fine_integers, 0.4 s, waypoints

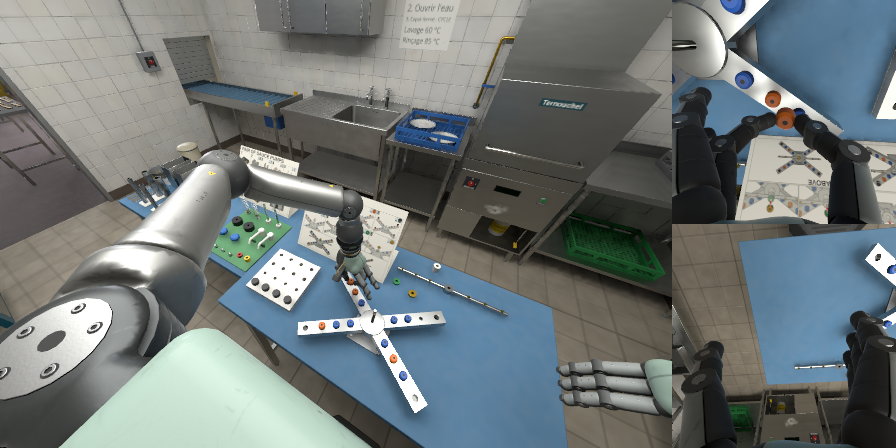R 396 -323 336, 0 0 -100, 0 100 0, 126, tips 0 -75 145, 23 74 147, 0 74 147, -23 74 147. L 514 209 126, 0 -8 -100, 7 99 -8, 17, tips 0 19 144, 23 -79 145, 0 -15 146, -23 -83 143. Base. Head 30 43. Camera 126 41 785, 63 37 -69, 50 -86 0
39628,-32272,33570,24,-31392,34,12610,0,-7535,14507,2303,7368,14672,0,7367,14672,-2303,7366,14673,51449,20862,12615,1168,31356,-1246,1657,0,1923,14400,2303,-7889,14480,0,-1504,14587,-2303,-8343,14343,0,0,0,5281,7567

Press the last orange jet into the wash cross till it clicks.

39688,-32375,33504,26,-31391,43,12610,0,-7528,14510,2303,7361,14675,0,7361,14675,-2303,7361,14675,53403,6826,13206,1175,31342,-1274,213,0,1109,14147,2303,-7879,14488,0,-277,14076,-2303,-8779,14048,7,4,1,5281,7567
